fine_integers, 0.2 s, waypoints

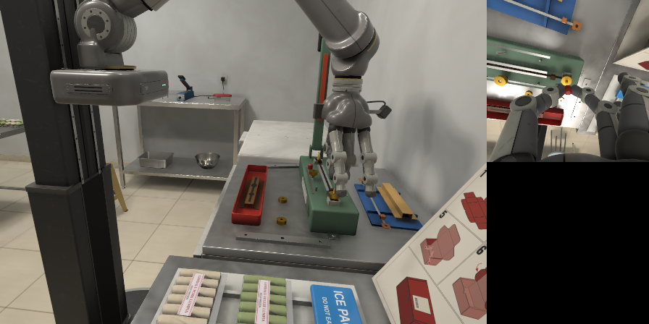R 645 -142 136, 1 -5 -100, 17 -98 5, 7, tips 0 -16 175, 30 98 175, 0 14 178, -30 105 172. Base. Camera 499 -794 366, -10 94 -32, 99 11 3
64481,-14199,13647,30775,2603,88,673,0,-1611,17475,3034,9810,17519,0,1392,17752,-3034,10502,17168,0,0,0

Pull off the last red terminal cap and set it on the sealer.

63335,-11701,14132,30777,2602,88,0,0,1793,15572,3034,9610,17619,0,-3703,14054,-3034,10002,17368,8,0,-2
